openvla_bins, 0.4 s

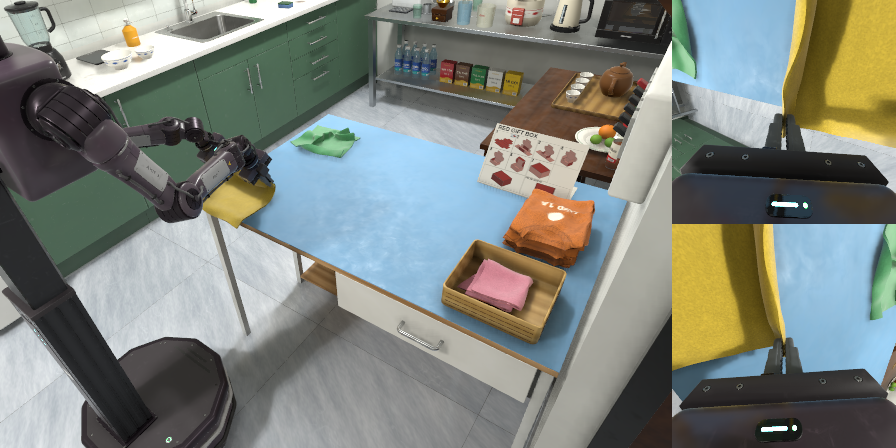R -236 -148 1580, 35 44 83, 52 -83 22, 4. L -409 -227 1693, 34 44 83, -52 83 -22, 6. Base. Camera 1739, -6 -77 -63

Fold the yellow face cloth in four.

121 117 110 116 121 136 4 121 117 110 116 123 136 17 128 128 128
